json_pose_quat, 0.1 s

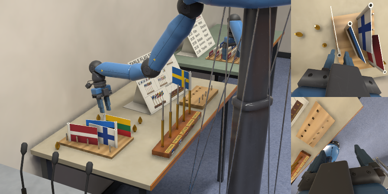R 519 -372 1033, 0 0 -100, 0 -100 0, 94. L 435 490 903, -26 -7 -96, -27 96 0, 31. Base. Camera -1478 1220 1865, 82 -41 -40, -45 -89 -1
{"right": {"position": [0.519, -0.372, 1.033], "rotation": [0.001, 1.000, 0.000, 0.001], "gripper": 0.094}, "left": {"position": [0.435, 0.490, 0.903], "rotation": [0.136, 0.136, -0.981, 0.018], "gripper": 0.031}, "base": [0.000, 0.000, 0.000]}

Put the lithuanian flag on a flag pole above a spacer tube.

{"right": {"position": [0.518, -0.373, 1.033]}, "left": {"position": [0.434, 0.494, 0.901], "rotation": [0.130, 0.151, -0.980, 0.020]}}
